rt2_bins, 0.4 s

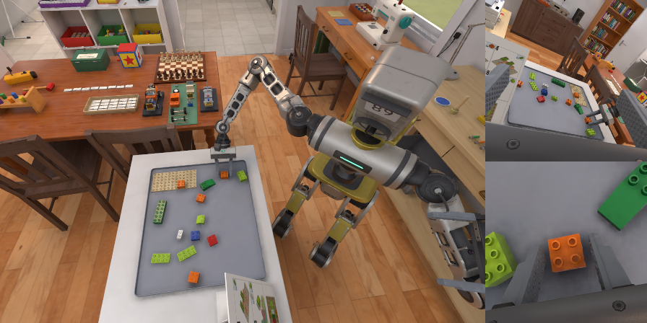R 253 -423 25, 48 42 -77, 66 -75 -1, 46. L 329 213 431, 49 -87 -7, -81 -49 32, 110. Base. Camera 676 -11 869, -49 -36 -79, -61 79 2

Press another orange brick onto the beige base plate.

0 129 127 129 128 128 128 207 128 128 128 128 128 128 0 128 128 128
